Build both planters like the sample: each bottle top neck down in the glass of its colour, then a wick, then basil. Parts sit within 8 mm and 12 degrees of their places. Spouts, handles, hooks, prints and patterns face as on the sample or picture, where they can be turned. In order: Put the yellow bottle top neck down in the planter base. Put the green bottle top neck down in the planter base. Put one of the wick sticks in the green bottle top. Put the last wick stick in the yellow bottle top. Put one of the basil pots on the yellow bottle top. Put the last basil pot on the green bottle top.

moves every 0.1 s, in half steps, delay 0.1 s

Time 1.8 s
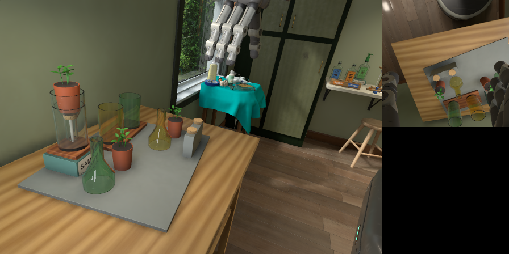C525 R534517412500600500436500423152t500408676i530590678m500590678r470590678e584426330

hold
Ri500503499r500503499
Ri500513494r500513494
Ri500520490r500520490
Ri500528483r500528483
Ri500522485r500522485
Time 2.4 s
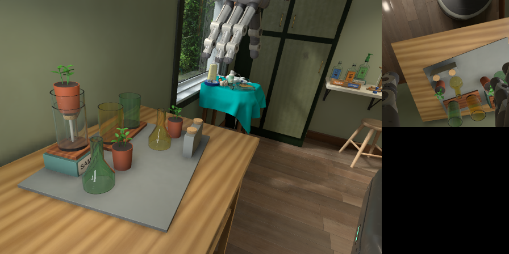C525 R534517412500600500436500423152t500408676i530610669m500590678r470610669e584426330

Ri500512491r500512491
Ri500506494r500506494
hold
Rt500501500m500499500
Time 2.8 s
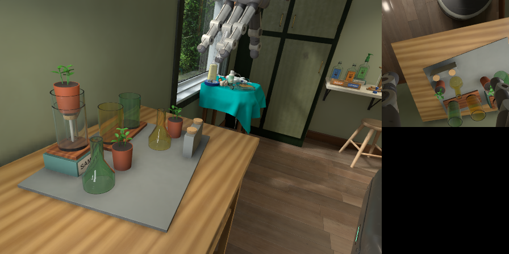C525 R534517412500600500436500423152t500407676i530621660m500590678r470621660e584426330

R500502500t500509500m500491500
R499506497t500512500m500488500
R499506497t500511500m500489500
Rt500509499m500490499
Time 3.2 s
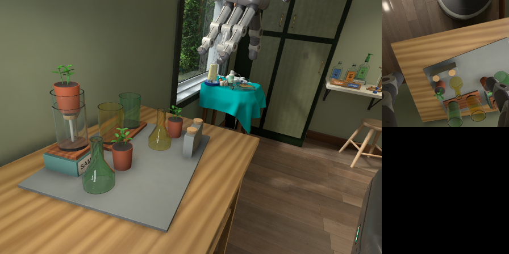C525 R534518411500600500436500423137t500418676i530619662m500578679r470619662e584426330

Rt500507499m500489499
Rt500507499m500489499
Rt500507500m500488500
Rt500507500m500487500
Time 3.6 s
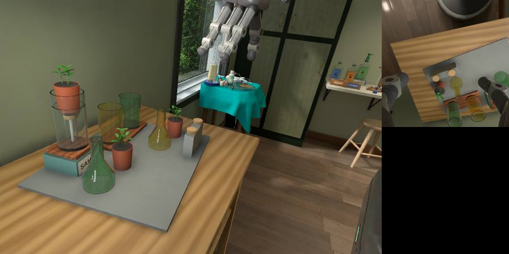C525 R534518411500600500436500423115t500427676i530619662m500565678r470619662e584426330

Rt500508500m500494500
Rt500509500m500495500
R498502499t500509500m500497500
R497506496496500498500t500509500
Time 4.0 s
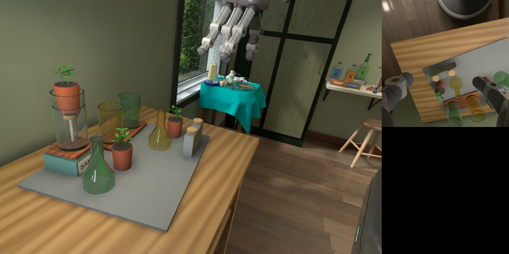C525 R534518411500600500436500423098t500435676i530619662m500557678r470619662e584426330

R497512494496498495500t500499500m500495500
R495516493496498495500t500506500i500503498m500484499r500503498
R494520490494498495500t500503500i500506495m500500501r500506495e499506524
R493522487490498493500t500505500e500508530
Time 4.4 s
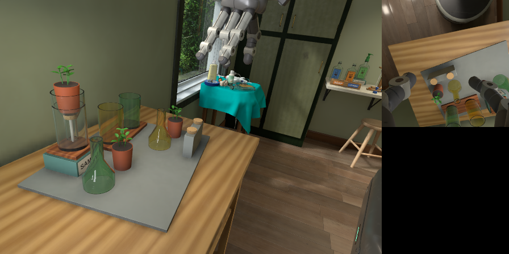C525 R532521409504600496437499422083t500440676i530621660m500547678r470621660e583427333

R493526487490498493500e497510532
R490528484490496493500m500504500e498512535
R491526482488496492500e500514538
R491524482488498492500e503516542
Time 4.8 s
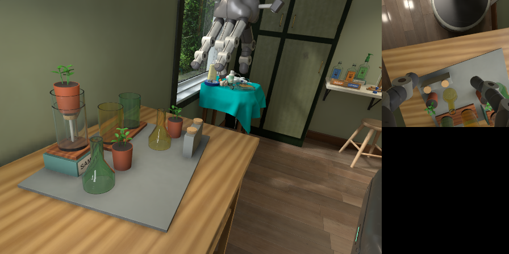C525 R531527406510599488439496421089t500442676i530625657m500555679r470625657e583430341

R491524482488498494500e504518545
R490522479488496494500e507520547
R490518481488496494500e511522548
R490514484488496496500e515522549
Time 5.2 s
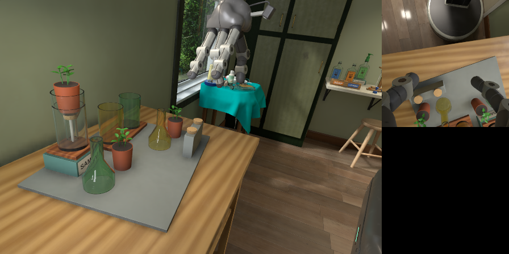C525 R529532401515597479440492420090t500442676i530625657m500555679r470625657e585434351

R491510486490496497500e520524549
R491506491492496498500e524526549
R491502495496494500500e525526547
R492500503499492502500e529528544
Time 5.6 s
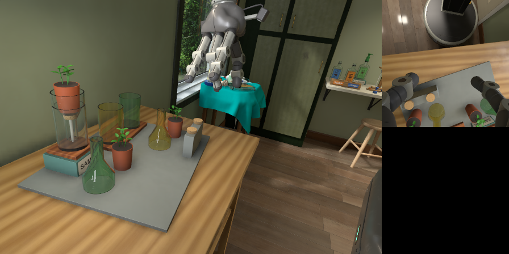C525 R527533399518595474443489418090t500442676i530625657m500555679r470625657e591439361

R491496509503492504500e530530542
R490492515504492505500e530530538
R490488520508492506500e531528536
R490486524510492507500e530528534
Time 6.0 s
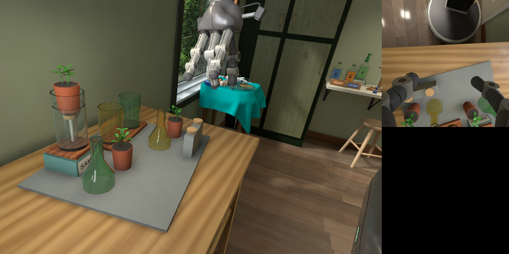C525 R524532403516597479449490415090t500442676i530625657m500555679r470625657e598446369

R491484527512494508500e530528529
R490482528513494509500e529526526
R492478528513496509500e529524522
R492478528512498508500e527522518
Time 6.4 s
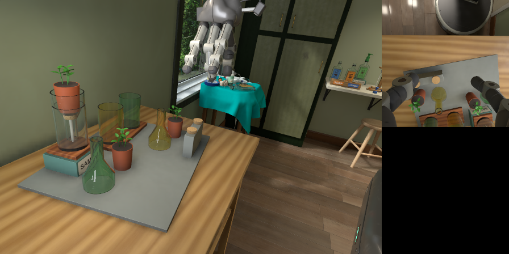C525 R522527409510599489453495412090t500442676i530625657m500555679r470625657e604451375

R495478527511498510500e523520516
R497480523509498509500e523516512
R500482518508500506500e520514510
R497486514506500505500e514510507
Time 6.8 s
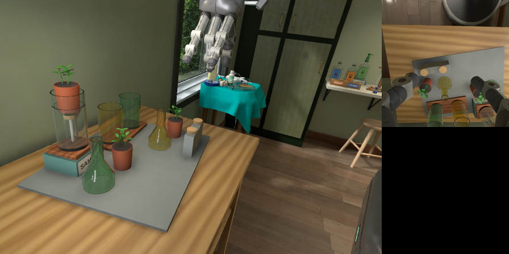C525 R522523414504600497454499411090t500442676i530625657m500555679r470625657e609455378

R497490510504500505500e511508506
R499494506e505504503
Re502502501
R500500500
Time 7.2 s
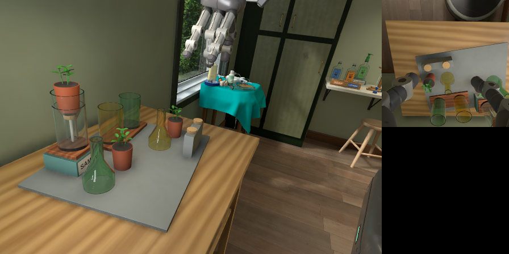C525 R521521416502600499454500411090t500442676i530625657m500555679r470625657e611456378

hold
hold
R490522502
R479548505
R468568510501492498500
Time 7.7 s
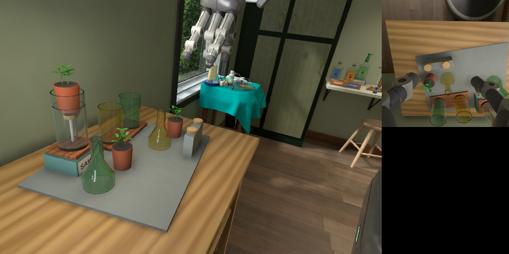C525 R520525416502600499454500411090t500442676i530625657m500555679r470625657e609459381

R457576514501482498500e463542537
R444576516501468498500e448548540
R436572519502456496500e433544533
R429564524500450496500e421540527
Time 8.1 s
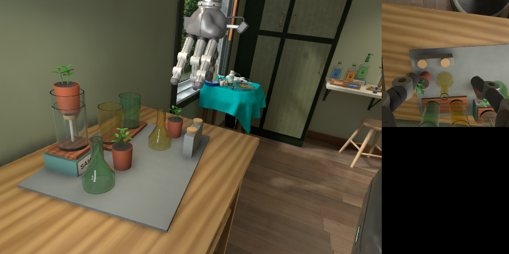C525 R510541420505600499471501404090t500442676i530625657m500555679r470625657e597468389

R423554528500448496500e413540520
R421546531499452497500e410540512
R424536530501460498500e414538505
R434520522503474499500e428530499
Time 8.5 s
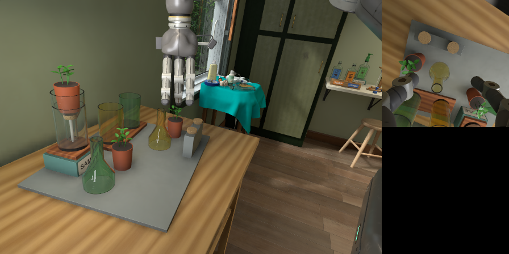C525 R493553427508600500508499400090t500442676i530625657m500555679r470625657e577477392

R451506513502488501500
R475498505502496501500
hold
R500498500
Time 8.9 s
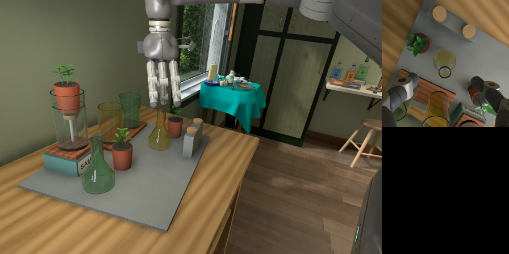C525 R484555429509600501518500402090t500442676i530625657m500555679r470625657e569480391

hold
R498504499
R500524500
R502546501
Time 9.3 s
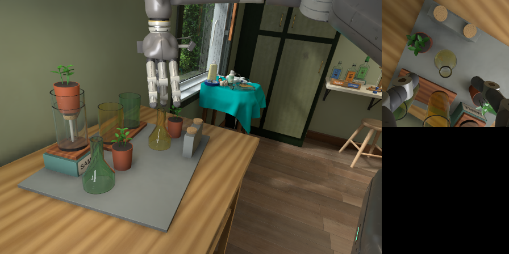C525 R484556429509600502518500402090t500442676i530625657m500555679r470625657e570480392

R502566501
R503576499e506540519
R503578499e506546519
R502576501e503542515
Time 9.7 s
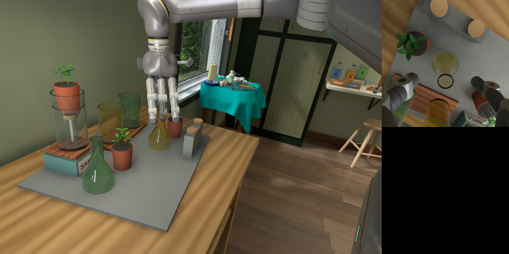C525 R484571429509600502517500402090t500442676i530625657m500555679r470625657e570489395

R502576501e500540513
R500572500e501540512
R500556500
R500538500
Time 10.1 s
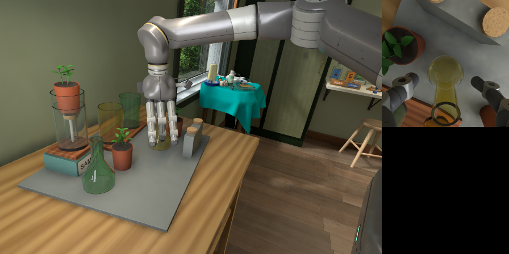C525 R485587429509600502517500402090t500442676i530625657m500555679r470625657e570497398

R501524498
R501518498
hold
R500502500
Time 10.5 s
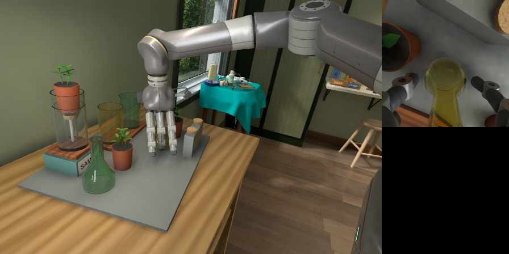C525 R485592429509600502517500402090t500442676i530625657m500555679r470625657e570499398

hold
hold
Rt500508500m500492500
Rt500511500m500489500
Rt500511500m500489500
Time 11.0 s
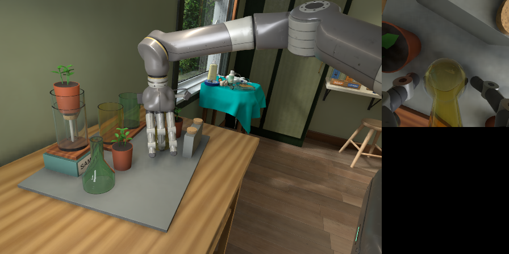C525 R485592429509600502517500402079t500447676i530625657m500550679r470625657e570499398

Rt500502499m500498499
Rt500504500i500497503m500494499r500497503
Ri500493506r500493506
Ri500491507m500493499r500491507
Rt500505499i500492506m500493499r500492506
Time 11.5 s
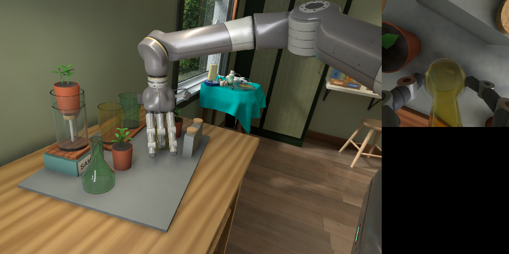C525 R485592429509600502518500402071t500451676i530621661m500546678r470621661e570499398

R500492500i500492506r500492506
R500478500i500492505m500493499r500492505
R500456500499500502500i500492505r500492505
R500430500e512470495
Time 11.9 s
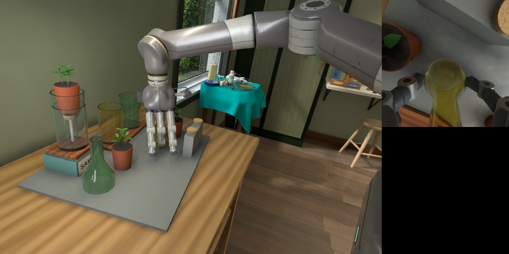C525 R485589429509600502518500402071t500452676i530610668m500546678r470610668e570496398

R502412501499500506500i500495503r500495503
R504402500496500512500
R504396500494500520500
R504396502494500529500e571470503
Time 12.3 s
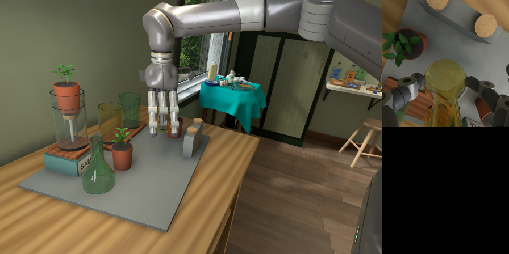C525 R485569429501600500518500402071t500452676i530605671m500546678r470605671e578486396

R497402501492500537500e581490508
R482406500490500545500e582508511
R462416496489500548500e570528513
R444428491488500550500e550546517
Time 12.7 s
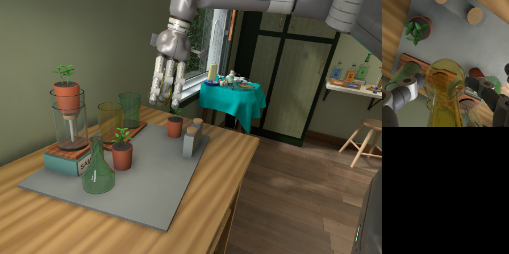C525 R482548429472596495518501402071t500452676i530604672m500546678r470604672e595487398

R430440491489500548500
R421450488491500543500
R412466488492500537500
R406488490494500529500
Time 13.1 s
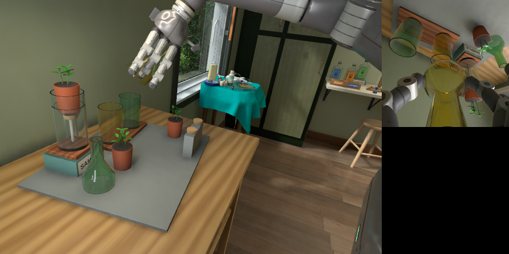C525 R465534427442581489518500402071t500452676i530604672m500546678r470604672e595497401

R415508494495500522500e457556509
R431520498498500517500
R456520502
R482512500
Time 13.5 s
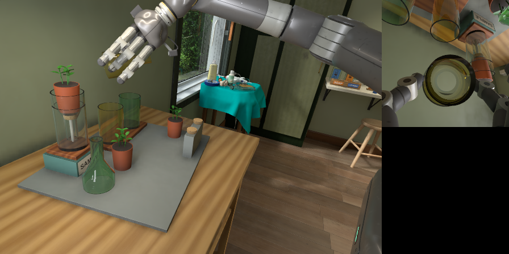C525 R448536427431571487518500402070t500452676i530604672m500546678r470604672e587505402

hold
R501502498499500502500
hold
hold
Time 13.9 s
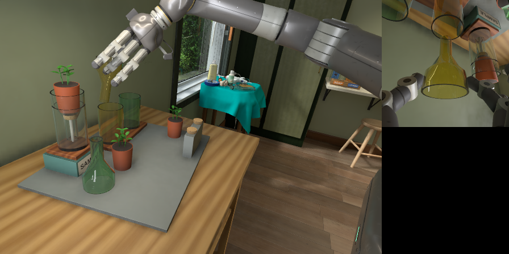C525 R447537427430571487518500402070t500452676i530604672m500546678r470604672e587506403

hold
hold
hold
hold
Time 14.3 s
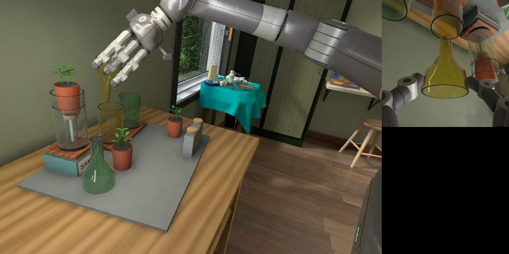C525 R447537426430571487518500402070t500452676i530604672m500546678r470604672e587506403

hold
hold
R500522500503500495500t500506500i500498501m500491499r500498501
R500546500503500490500i500496502r500496502
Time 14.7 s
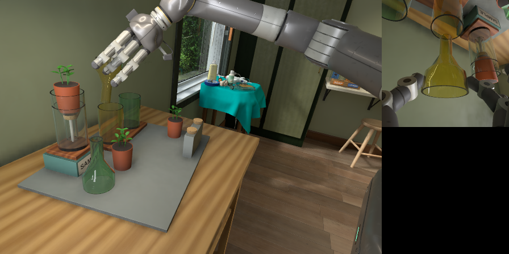C525 R447537426431571487518500402070t500452676i530604672m500546678r470604672e586506403

R500564500502500488500i500495503r500495503
R501572498502500488500i500495502r500495502e484516501
R501570498i500496502r500496502e494530503
R500564500e503532504
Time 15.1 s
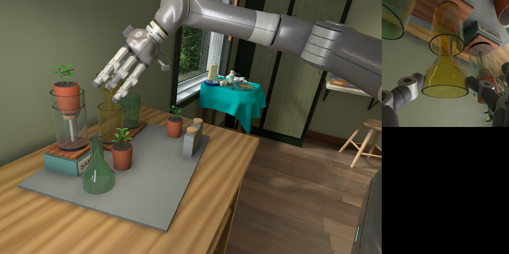C525 R447552426437577488518500402070t500452676i530598675m500546678r470598675e584510403

R502546501e498524504
R502530501
R500518500
R500514500
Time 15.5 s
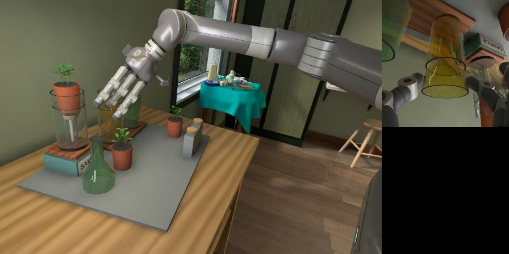C525 R447562426437577488518500402070t500452676i530597675m500546678r470597675e584514403

R502508501501500498500
hold
hold
Rt500503500m500495500
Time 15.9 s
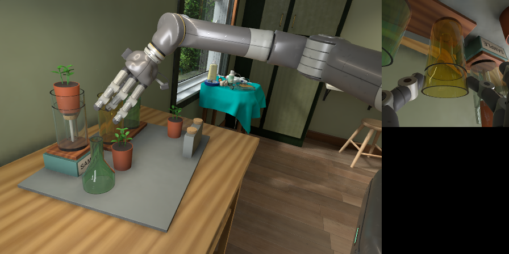C525 R447563426438577489518500402070t500452676i530597675m500546678r470597675e584514403

R500498500t500500499m500499500
R500496500t500498500m500501500
R501494498t500497500m500503500
R501484498t500496500m500504500
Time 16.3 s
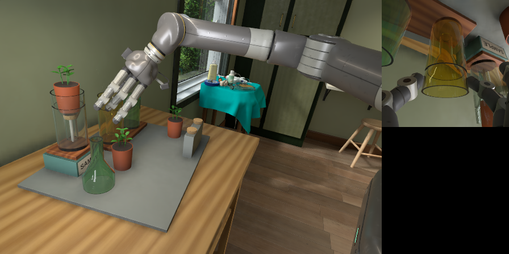C525 R447563427438578489518500402073t500451676i530597675m500547678r470597675e584514403

R501472498t500492500i500508496m500508500r500508496
R505454496497506496500i500516490r500516490
R509440487495512493500t500495500i500516490r500516490e500454496
R522444457490524484500i500516489r500516489e508442493
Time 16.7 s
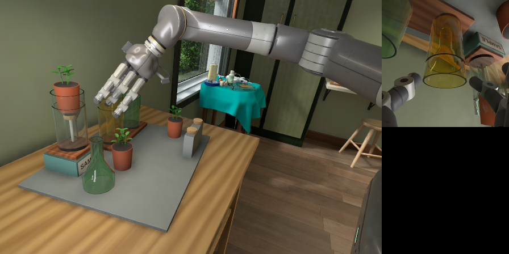C525 R448555426439578490515498401087t500444676i530607670m500554678r470607670e584507402

R533460432485536477500i500511492r500511492
R536480417483544471500i500509493r500509493
R532494415484550469500i500507495r500507495e489424478
R524506415487554469500e474434475
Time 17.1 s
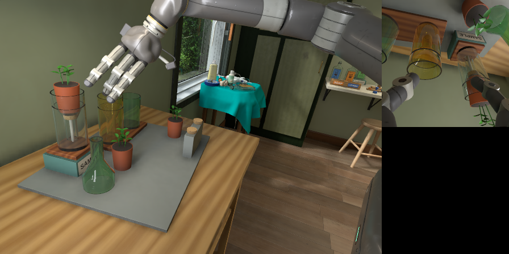C525 R455548411452587497484488402089t500443676i530621660m500555678r470621660e586491399

R519510415489556469500e458440472
R512516416491558473500
R503520411495558475500
R491526410499556477500
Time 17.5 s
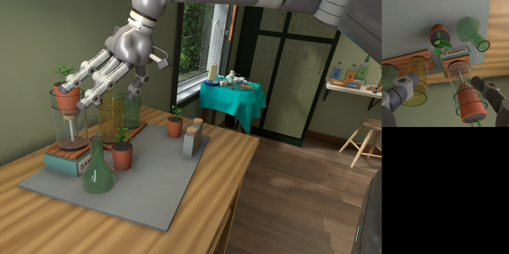C525 R459551392472596507441488420089t500443676i530625657m500555678r470625657e575478392

R482530409500554478500e403478457
R475526426502542483500e412494461
R473520448501528489500e431502469
R484510474500514496500
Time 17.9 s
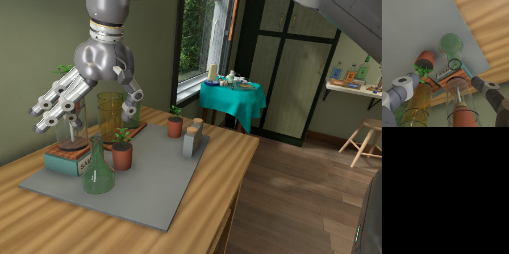C525 R454557375490598515416499446089t500443676i530625657m500555678r470624657e556475384

hold
hold
hold
R500528500500500500500
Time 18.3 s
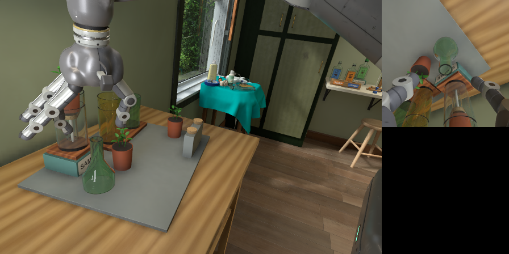C525 R453558373491598515414500450089t500443676i530625657m500555678r470624657e555476383

R500558500
R499578502e490540515
R499586502e489548517
R500588500e487550516
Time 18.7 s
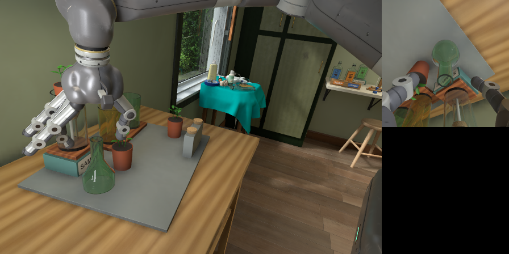C525 R453571373492599515413500450089t500443676i530625657m500555678r470624657e552484386

R500584500e488546514
R500570500e490540511
R502552501
R500534500
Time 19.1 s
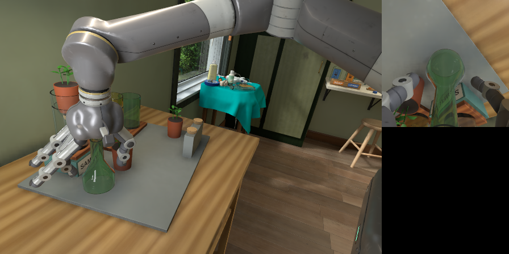C525 R453588373492599515413500450089t500443676i530625657m500555678r470624657e550492388

R501520498
R500510500
hold
hold
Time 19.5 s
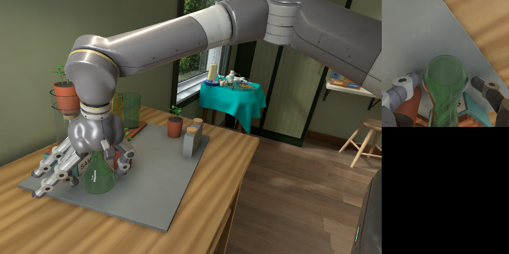C525 R453593373491598515413500450089t500443676i530625657m500555678r470624657e549494389

hold
Rt500508500m500492500
Rt500512500m500488500
Rt500512500m500488500
Rt500502500m500496500
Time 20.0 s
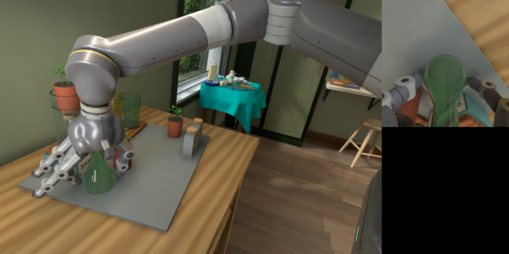C525 R453592373491598515414500450072t500451676i530625657m500547678r470624657e549494389

Rt500503499i500496503m500493499r500496503
Ri500492507r500492507
Rt500506499m500492499
Ri500492506r500492506
R500490500i500493505r500493505
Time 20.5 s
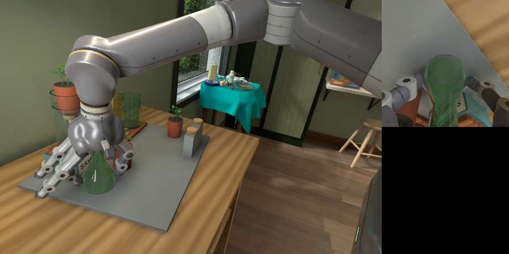C525 R453592373491598515414500450071t500451676i530618663m500546678r470618663e549494389

R500472500m500492499
R505448498499504502500i500493504r500493504e516474499
R513424497496512507500e532462503
R526410498496522512500i500493504r500493504e555456511
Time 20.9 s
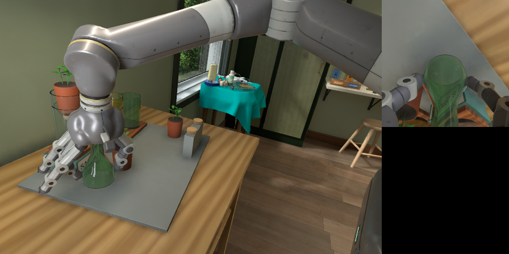C525 R454584373490598515412498452071t500451675i530609669m500546678r470609669e553488389

R544408498494532517500i500493504r500493504e577456517
R562414503490538520500e599460522
R572420513487542520500e613472525
R571424528484546523500e620488524
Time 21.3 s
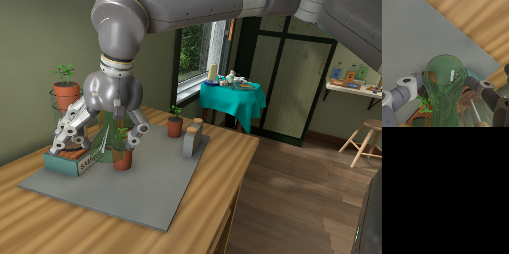C525 R464565373480597513404483476071t500451675i530602673m500546678r470602673e574480393

R563428544481548524500e623498519
R553432559478550525500e614512514
R537436573476550524500e599524513
R519442582474550525500e578534511
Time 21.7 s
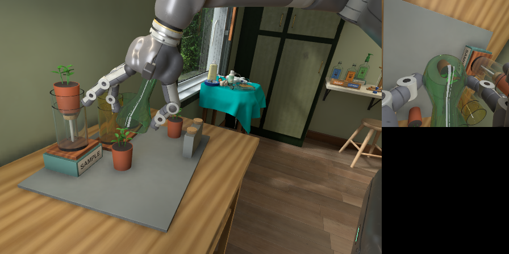C525 R477549383465593510408464516071t500451676i530601673m500546678r470601673e600482396

R504448588471550526500e557540512
R494454589469548525500e539544511
R485460589467548524500e523544512
R478466590467546524500e509548514
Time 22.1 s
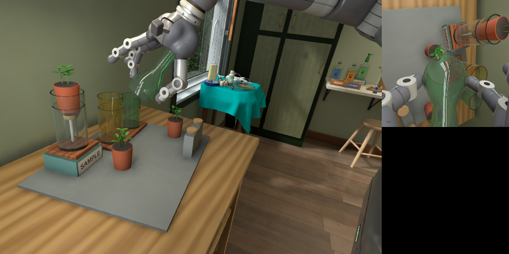C525 R478537402451587506430457557071t500451676i530601673m500546678r470601673e610491398

R471470595466546523500e497548514
R468476596464544522500e488550514
R462482595464540522500e477548513
R458490595465538520500e467548512
